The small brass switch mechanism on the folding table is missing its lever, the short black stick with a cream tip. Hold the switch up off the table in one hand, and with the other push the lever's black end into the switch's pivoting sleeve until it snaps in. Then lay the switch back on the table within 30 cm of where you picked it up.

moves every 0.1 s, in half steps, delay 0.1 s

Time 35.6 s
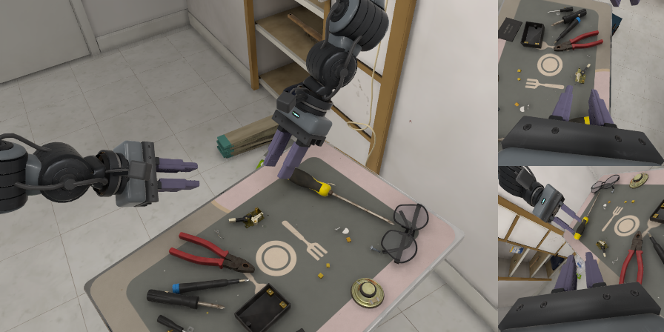C546 R465633373572555541509552415020e343573352 L500648387453581465441500581032e552547470

hold
hold
hold
hold
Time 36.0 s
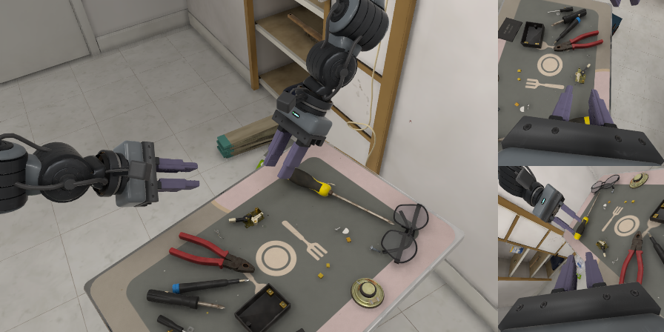C546 R465633373572555541509552415020e343573352 L500648387453581465441500581032e552547470

done
